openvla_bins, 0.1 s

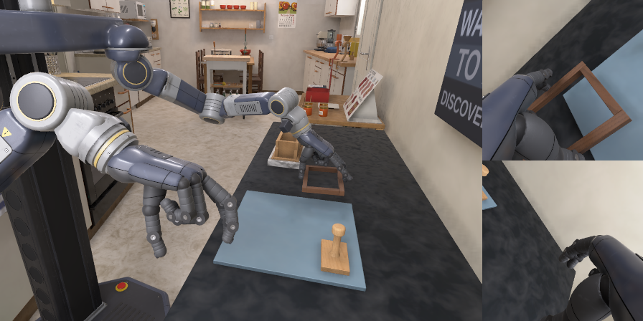R -62 101 400, 25 96 10, 97 -25 -6, 76, tips 15 1 125, 23 92 125, 7 92 125, -10 41 65, -21 39 59. L 220 47 900, -1 92 39, -95 -13 28, 96, tips 14 -4 125, 25 -137 105, 5 -125 121, -9 -33 67, -20 -34 60. Camera 477, 2 -92 -39

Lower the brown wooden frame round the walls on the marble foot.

128 128 128 128 128 128 202 128 128 128 128 128 128 128 128 128 128 128 128 128 128 128 125 118 142 129 129 125 255 128 128 128 128 128 128 128 128 128 128 128 128 128 128 128
